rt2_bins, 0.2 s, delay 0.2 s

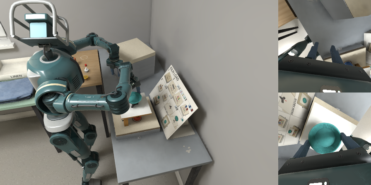R 439 -100 218, 15 -15 -98, -76 -65 -1, 100. L 371 201 181, 1 1 -100, 81 -58 0, 41. Base. Camera 289 -915 1038, 16 71 -69, 98 -22 0

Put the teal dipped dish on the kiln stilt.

0 128 129 121 128 128 128 36 128 128 128 128 128 128 160 128 128 128
